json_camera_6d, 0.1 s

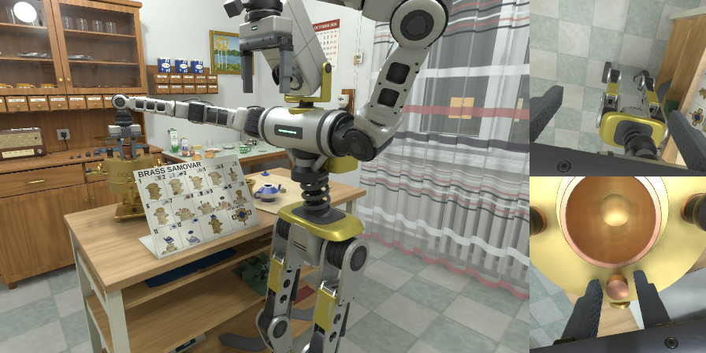R -541 -82 1240, 1 96 26, 86 -14 49, 34. L 1 -180 632, 1 96 27, -61 -21 76, 110. Base. Camera 524, -1 -96 -27
{"right": {"position": [-0.541, -0.082, 1.240], "rotation": [-0.509, -0.224, 0.832, 0.861, -0.142, 0.488], "gripper": 0.034}, "left": {"position": [0.001, -0.180, 0.632], "rotation": [-0.789, 0.172, -0.589, -0.614, -0.206, 0.762], "gripper": 0.110}, "base": [0.000, 0.000, 0.000]}

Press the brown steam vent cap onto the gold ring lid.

{"right": {"position": [-0.541, -0.094, 1.236], "rotation": [-0.509, -0.224, 0.831, 0.861, -0.140, 0.489], "gripper": 0.034}, "left": {"position": [0.001, -0.180, 0.632], "rotation": [-0.789, 0.171, -0.589, -0.614, -0.207, 0.762], "gripper": 0.110}, "base": [0.000, 0.000, 0.000]}
